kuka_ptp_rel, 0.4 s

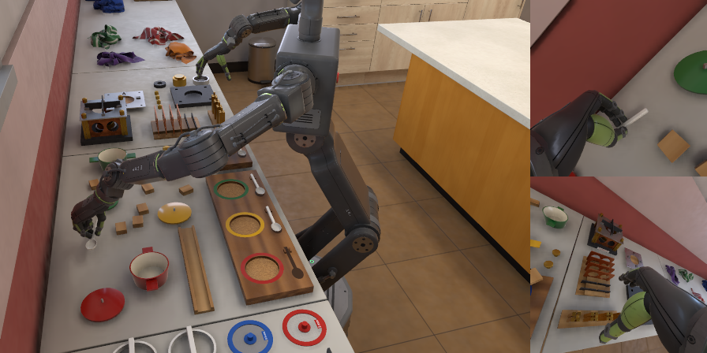R joints 66 91 -69 134 61 -62 50, 387 -335 227, -1 0 -100, 100 0 -1, 96, tips 15 -12 123, 21 106 124, 4 106 125, -13 107 122, -28 104 102. L joints 78 60 -108 81 51 -36 61, 555 419 49, -2 0 -100, -97 -24 2, 5, tips 15 -35 124, 24 -55 126, 6 -55 126, -10 -41 58, -21 -40 53. Torso joints 457. Base. Camera -30 1344 936, 10 -82 -56, -99 -15 4

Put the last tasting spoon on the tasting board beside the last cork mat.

R: PTP_REL {A1 -0.01, A2 -0.17, A3 -0.01, A4 -0.18, A5 0.00, A6 -0.05, A7 -0.05}
L: PTP_REL {A1 4.12, A2 10.13, A3 -2.77, A4 18.96, A5 6.05, A6 5.02, A7 -23.30}
L: GRIP(0.0)
L: SET_thumb({thumb_x -0.8, thumb_y 1.1, thumb_z -0.3})
L: SET_ring({ring_x -0.9, ring_y -0.9, ring_z -0.8})
L: SET_little({little_x -0.3, little_y -1.0, little_z -0.8})
